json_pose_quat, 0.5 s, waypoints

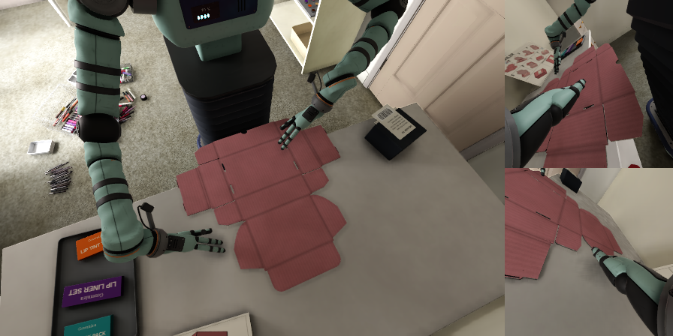R 528 -268 798, -9 9 -99, 52 85 3, 24, tips 47 87 63, 22 118 84, 3 129 86. L 318 149 826, -11 -6 -99, -44 90 -1, 24, tips 46 -87 62, 22 -121 81, 4 -126 90. Base. Camera 656 -141 1473, -38 15 -91, 36 93 0
{"right": {"position": [0.528, -0.268, 0.798], "rotation": [0.056, -0.270, -0.961, -0.033], "gripper": 0.024, "thumb": [0.047, 0.087, 0.063], "index": [0.022, 0.118, 0.084], "middle": [0.003, 0.129, 0.086]}, "left": {"position": [0.318, 0.149, 0.826], "rotation": [0.058, 0.225, -0.972, 0.016], "gripper": 0.024, "thumb": [0.046, -0.087, 0.062], "index": [0.022, -0.121, 0.081], "middle": [0.004, -0.126, 0.090]}, "base": [0.000, 0.000, 0.000]}

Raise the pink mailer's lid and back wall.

{"right": {"position": [0.550, -0.259, 0.788], "rotation": [0.055, -0.249, -0.965, -0.066], "index": [0.023, 0.120, 0.082]}, "left": {"position": [0.281, 0.101, 0.786], "rotation": [0.078, 0.159, -0.981, 0.081], "gripper": 0.023, "thumb": [0.047, -0.086, 0.062], "middle": [0.004, -0.128, 0.086]}}
